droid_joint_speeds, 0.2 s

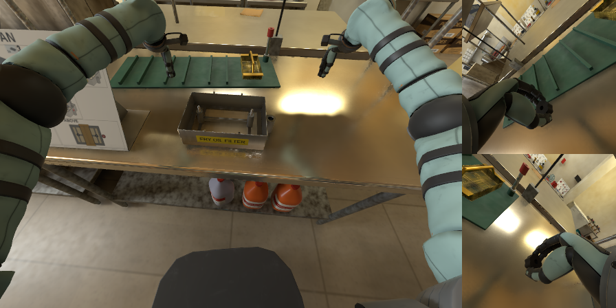R joints 85 56 -45 53 82 -87 56, 726 -387 991, 0 0 -100, 95 -31 0, 22, tips 13 21 104, 20 56 105, 6 55 105. L joints 103 38 -72 48 89 -84 74, 748 170 992, 0 0 -100, -97 -24 0, 23, tips 13 -22 104, 20 -57 105, 5 -57 105. Torso joints 181. Base. Camera 182 -7 1286, 56 -5 -83, -6 -100 1

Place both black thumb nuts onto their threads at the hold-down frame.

[-0.09, 0.10, 0.02, 0.38, 0.08, -0.13, 0.20, 0.91, 0.005, 0.004, 0.003, 0.000, 0.000, 0.000, 0.000, 0.000, 0.000, 0.00, 0.08, -0.02, 0.26, 0.01, -0.12, 0.24, 0.90, 0.000, 0.000, 0.000, 0.000, 0.000, 0.000, 0.000, 0.000, 0.000, 0.000, 0.000, 0.000, 0.00]
